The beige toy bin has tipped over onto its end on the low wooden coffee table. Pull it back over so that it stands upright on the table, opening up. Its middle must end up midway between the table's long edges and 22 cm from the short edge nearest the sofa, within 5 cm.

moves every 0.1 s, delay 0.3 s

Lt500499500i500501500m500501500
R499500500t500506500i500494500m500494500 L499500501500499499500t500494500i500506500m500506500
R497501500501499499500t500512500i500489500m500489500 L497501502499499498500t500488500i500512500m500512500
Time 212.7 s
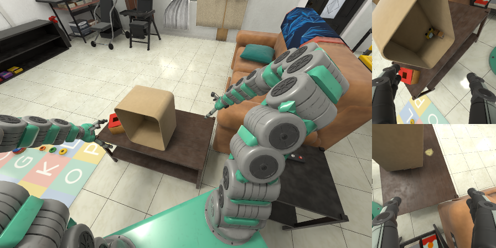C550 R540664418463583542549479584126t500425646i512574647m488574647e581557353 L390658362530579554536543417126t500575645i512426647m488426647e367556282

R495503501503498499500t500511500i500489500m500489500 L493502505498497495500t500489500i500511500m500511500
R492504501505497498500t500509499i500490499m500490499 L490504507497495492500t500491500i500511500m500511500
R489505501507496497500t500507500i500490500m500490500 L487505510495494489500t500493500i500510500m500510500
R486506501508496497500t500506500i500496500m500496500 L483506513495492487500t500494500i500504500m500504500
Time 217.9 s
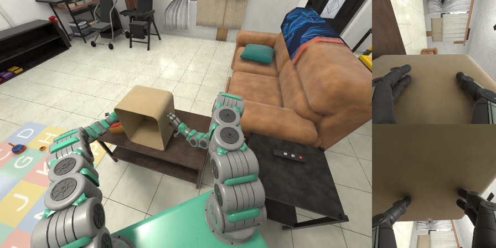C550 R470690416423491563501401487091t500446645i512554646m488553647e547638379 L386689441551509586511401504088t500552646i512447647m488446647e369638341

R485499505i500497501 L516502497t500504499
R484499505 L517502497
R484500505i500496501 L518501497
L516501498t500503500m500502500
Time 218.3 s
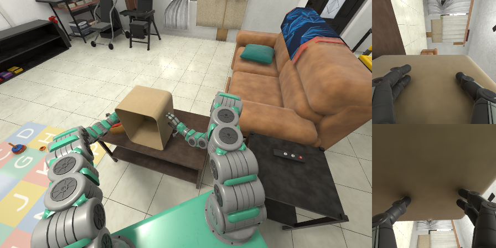C550 R467690417423492563500401487092t500445645i512555646m488553647e545638379 L388689440549509587511401504089t500553646i512447647m488446647e370636341

R488499504 Lm500503500
Rt500502501i500495502 Lt500503500
Ri500494502
hold
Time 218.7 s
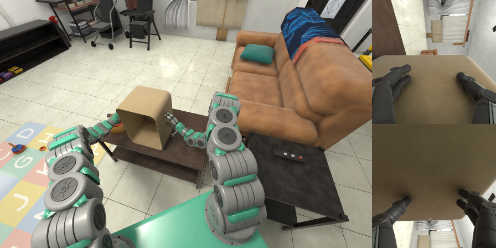C550 R466690417423492563500401487093t500445645i512555646m488553647e542637380 L390689440549509587511401504090t500554645i512447647m488446646e371635341

R492499502 L510500500
R492496502498500501500t500503500i500496501m500499500 L511497499498503502500
R493492502496500502500t500508500i500494500m500496500 L513493498495503503500m500503500
R496487500492500503500t500512500i500491501m500492500 L518488497492502504500
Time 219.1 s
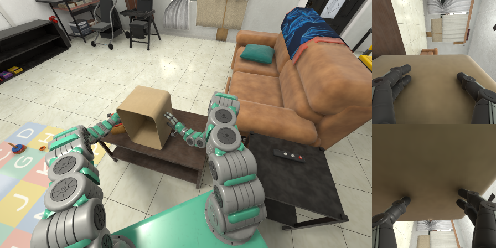C550 R465690418423491563500401487093t500444646i512554646m488553647e541637380 L391689440550509586511401504090t500554645i512447647m488447646e371635341

R503483498488500504500t500513501 L526485495488502505500
R513481495485501505500t500509501i500493501m500497500e527474491 L537482491485503505500
R521482493484502506500t500505501i500495501m500502500 L546482487483503506500t500504500
R528485489484502506500t500502500i500497501m500503500 L553486485483503506500m500505501
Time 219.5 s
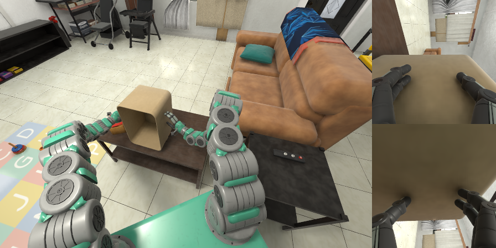C550 R466687417424495564503400495087t500447645i512554646m488548647e543634379 L393686439549517585513402512090t500554645i512447647m488446646e372628341

R534488487484502505500t500501500i500498501m500504500 L557491483482503506500m500507501
R536492488485502505500t500501500 L558494484483503505500t500505500
R536496487485502505500t500500501i500500502 L559497484484504505500t500505500m500507501
R537499489486503504500m500502500 L559501485485503504500
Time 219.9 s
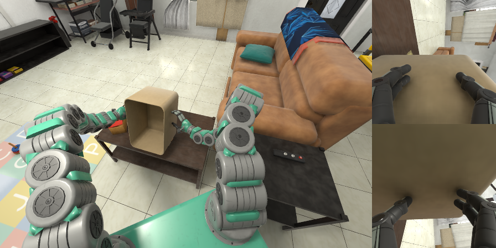C550 R479681412426504567511402518085t500448645i512551645m488548647e560625374 L407680434547539579521408534090t500553646i512447647m488445646e381604342

R538502492486503503500e541488477 L559503487485503504500m500507501
R538505496486503504500i500500501e537488479 L559507492485503504500
R537509502486503503500t500498500e530488484 L559510498486503504500
R537512508487503503500 L559513504487502503500m500503500
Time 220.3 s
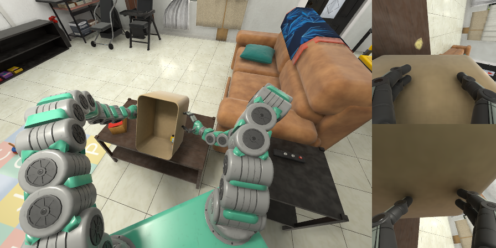C550 R498680406429515569518409538086t500449645i512552646m488551647e582619364 L426680428543558569526419552090t500555646i512447647m488447647e398588344

R535515514490504502500 L557516509490502502500t500498500m500501500
R531518522494504500500m500501500 L552520515t500497500m500499500
R525522529498505499500 L546524522t500495501
R515526534500505498500 L535529528m500498501
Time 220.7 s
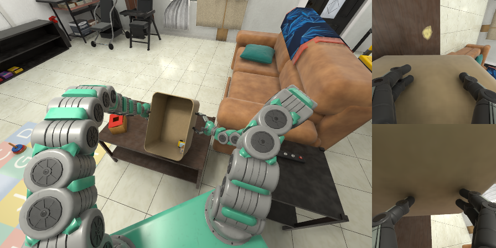C550 R517684407431526568522419554084t500453645i512557646m488551647e598613356 L445683429539573556531432566093t500559645i512447647m488452647e419583349

R509529537502505498500 L529531533503502498500t500493501m500497501
R505533536503505498500 L524536532504502497500t500493500m500496501
R504535533503504498500 L523538530504502497500m500494501
R502536529503504498500 L521539527504502498500t500495500m500494501
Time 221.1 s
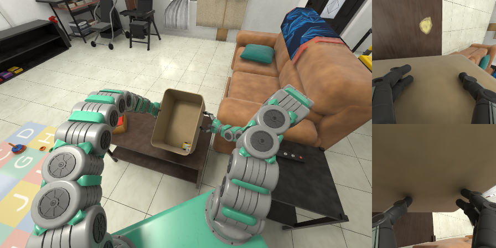C550 R529693418436531570523421556091t500448645i512559645m488552647e600613359 L457692439538575554532435569092t500559646i512447647m488452646e429593356

R500538524503504498500 L518540521504502498500
R498537517 L515538514504503498500t500500499m500497500
R496535511502502499500 L514535508504503499500
R494530507502502500500 L512532503t500504500
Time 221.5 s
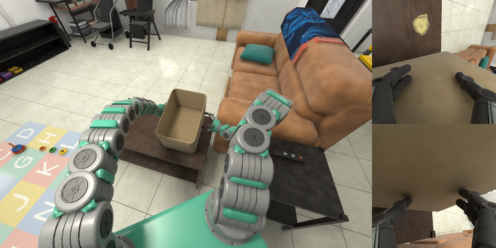C550 R534707430440531573523419554090t500448645i512556646m488552647e594623369 L461707452539573556530432567087t500551646i512447647m488447647e431613363

R492523504 L510524501t500505500m500501500
R492517502 L510518499
R493512503502501501500 L510516498t500503500
R493506503 Lm500499500
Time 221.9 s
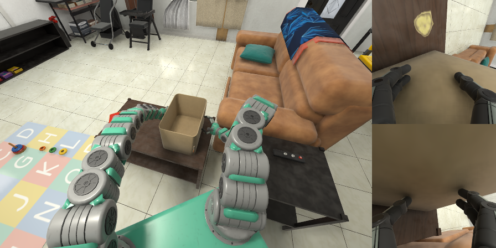C550 R535721433442532575523418553087t500449645i512554646m488552647e589636373 L462720456539571558529430566087t500550645i512447647m488445647e432630365

hold
Lt500497501m500498500
Lt500496501m500497500
R494501502t500494501i500498501m500501500 L510504498t500499501i500496500m500493500
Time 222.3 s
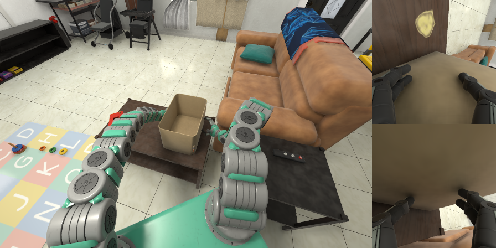C550 R535724433442532575522418552084t500452645i512555646m488552647e587640374 L462723456540570559529429564093t500558645i512447647m488448647e431635365

R500501500t500488502i500505502m500507501 L504504499t500506501i500490500m500486500
R507500497t500479502i500509502m500515501 L496503501t500513500i500485499m500479498
R518497492t500476500i500518500m500518500 L484499505t500519498i500483499m500476497
R527493487i500514499m500514499 L471493507t500513499m500483497
R528487482t500492498 L467487503t500505500i500494500m500496500
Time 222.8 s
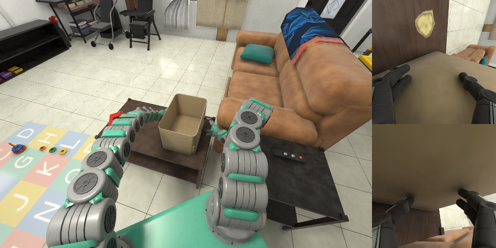C550 R535724433442532575523417552088t500450646i512556647m488554647e588640374 L462723456541570559529429564098t500559645i512443647m488445647e430636365

R524481479 L469483498m500503502
R518476478 L473477495t500499501
R512474477e528479471 L478473493m500503501
R507472478e524478471 L482472491
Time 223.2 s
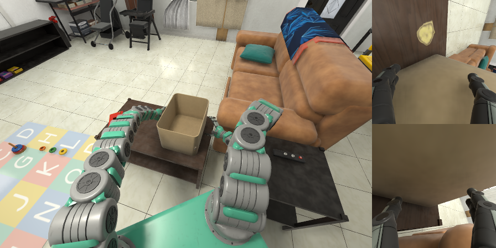C550 R544722428443530576524417551126t500426646i512573647m488573647e598639368 L452721457541570558531429564126t500576644i512426646m488421644e425635365

R504473481e520479474 L487474490
R501479484 L490478493
R500486490 L495487494
R500493496 L498493497
